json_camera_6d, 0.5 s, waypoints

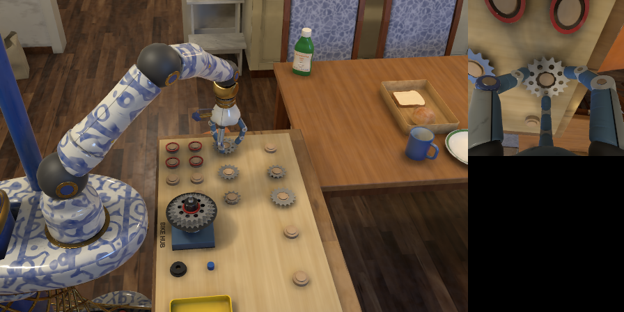R -27 -44 1495, -1 75 66, 26 -63 73, 61, tips 0 -37 147, 34 20 147, -33 20 147. Base. Camera 995, 1 -75 -66
{"arm": {"position": [-0.027, -0.044, 1.495], "rotation": [-0.967, -0.179, 0.184, 0.256, -0.632, 0.732], "gripper": 0.061, "thumb": [0.000, -0.037, 0.147], "index": [0.034, 0.020, 0.147], "middle": [-0.033, 0.020, 0.147]}, "base": [0.000, 0.000, 0.000]}

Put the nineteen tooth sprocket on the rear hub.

{"arm": {"position": [-0.042, -0.053, 1.399], "rotation": [-0.967, -0.178, 0.183, 0.255, -0.631, 0.733], "gripper": 0.046, "thumb": [0.000, -0.021, 0.142], "index": [0.015, 0.009, 0.140], "middle": [-0.015, 0.008, 0.140]}, "base": [0.000, 0.000, 0.000]}
